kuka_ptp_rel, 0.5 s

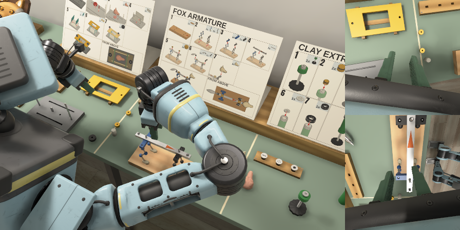R joints 134 51 -91 119 -78 94 146, 438 -220 166, 0 0 -100, -98 -22 0, 36. L joints 121 35 -78 121 -105 90 64, 487 90 174, 39 -14 -91, -35 -94 -1, 30. Torso joints 363. Base. Camera -91 -595 991, 56 33 -76, 48 -88 -3

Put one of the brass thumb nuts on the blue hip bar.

R: PTP_REL {A1 -5.13, A2 -17.05, A3 -0.63, A4 -14.00, A5 -4.69, A6 -3.35, A7 -34.33}
L: PTP_REL {A1 0.09, A2 -0.03, A3 0.05, A4 0.07, A5 0.06, A6 0.09, A7 0.09}
